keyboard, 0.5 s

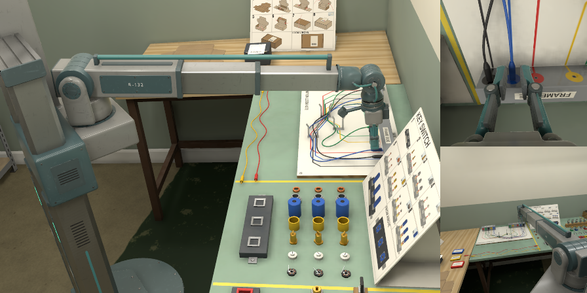R 387 930 1421, 7 100 -1, 16 0 99, 19. Base. Camera 1005, -6 53 85, 99 12 0

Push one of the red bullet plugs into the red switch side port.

> a61 r21 w80 q5
